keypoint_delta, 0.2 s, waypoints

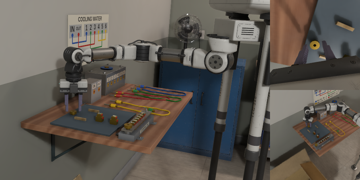R -236 432 1296, 0 100 -1, 98 0 21, 42. Base. Camera 470, 1 25 97, 100 -6 0

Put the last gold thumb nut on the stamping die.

R502507499498499501498500500 B501500500
